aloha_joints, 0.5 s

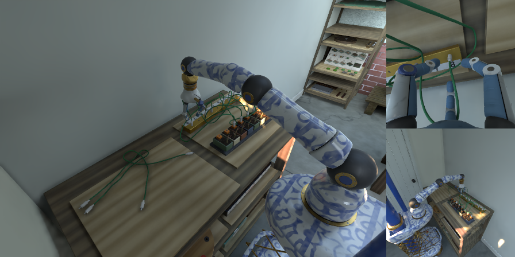R joints -2 61 -11 37 10 80 -50, 706 -23 950, 4 -1 -100, 71 71 2, 54, tips 0 -32 146, 28 16 146, -35 20 145. Torso joints 520. Base. Camera 101 562 1537, 56 -55 -63, -72 -69 -3
[-0.032, 1.068, -0.198, 0.653, 0.167, 1.393, -0.873, 0.38, 0.000, -0.032, 0.146, 0.028, 0.016, 0.146, -0.035, 0.020, 0.145, 0.520, 0.000, 0.000, 0.000]

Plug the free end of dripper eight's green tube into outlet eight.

[-0.089, 0.856, -0.179, 0.738, 0.154, 1.513, -0.860, 0.35, 0.000, -0.032, 0.146, 0.028, 0.016, 0.146, -0.029, 0.017, 0.147, 0.520, 0.000, 0.000, 0.000]
